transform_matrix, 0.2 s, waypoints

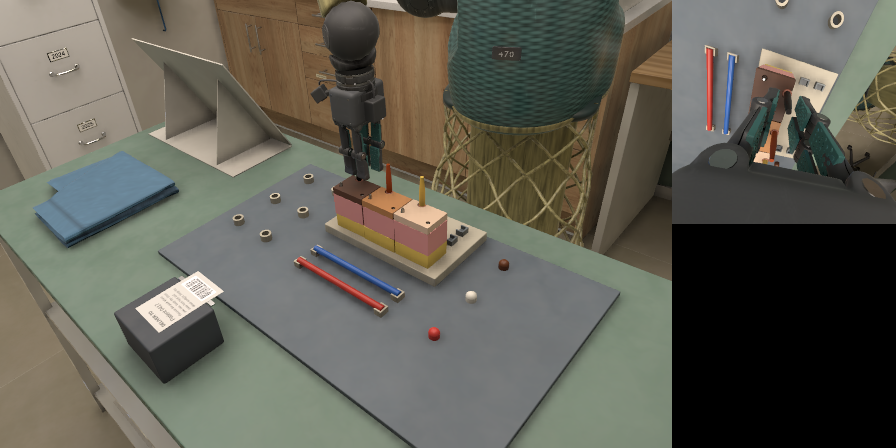R 604 -157 158, 0 2 -100, -96 30 1, 24. Base. Camera 1342 215 618, -70 -42 -58, -45 89 -10
matrix: -0.296 -0.955 -0.002 0.604 -0.955 0.296 0.017 -0.157 -0.015 0.007 -1.000 0.158; gripper: 0.024
base: 0.000 0.000 0.000

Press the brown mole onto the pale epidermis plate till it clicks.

matrix: -0.313 -0.950 -0.002 0.605 -0.950 0.312 0.017 -0.153 -0.016 0.007 -1.000 0.183
